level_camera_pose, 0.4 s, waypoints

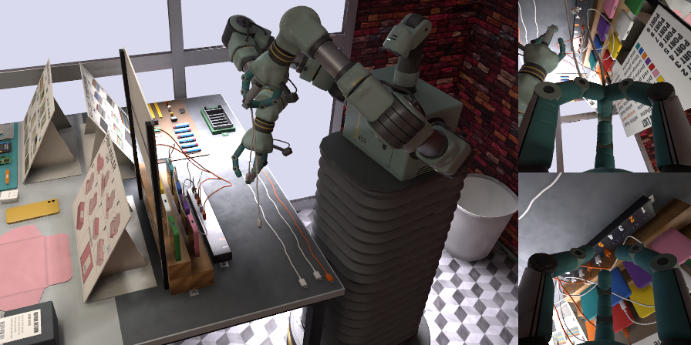R -9 927 1258, -27 93 -23, -70 -36 -62, 30, tips 0 -23 147, 20 11 147, -20 12 147. L -8 609 1111, -44 88 16, -41 -4 -91, 0, tips 0 7 134, 7 -4 134, -6 -3 134. Base. Camera 1116, 2 59 81, 100 -3 0
R498732564473593477430464438030t500500500i500500500m500500500 L498652528456588516459496409000t500500500i500500500m500500500 B500500500

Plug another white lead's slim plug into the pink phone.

R499738563472593475430463439030 Lt500491492i488507490m513507489
